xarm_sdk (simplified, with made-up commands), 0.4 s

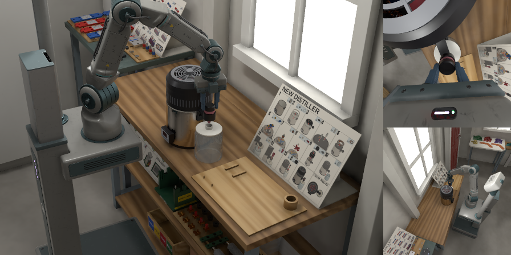R 433 -156 233, -1 0 -100, 98 -20 -1, 39. Base. Camera -460 -1819 1363, 37 75 -55, 90 -44 0
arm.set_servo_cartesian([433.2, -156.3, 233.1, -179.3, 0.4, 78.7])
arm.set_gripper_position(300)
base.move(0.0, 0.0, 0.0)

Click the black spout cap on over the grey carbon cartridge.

arm.set_servo_cartesian([435.6, -156.6, 228.8, -179.3, 0.4, 78.7])
arm.set_gripper_position(197)
base.move(-0.1, 0.1, 0.0)
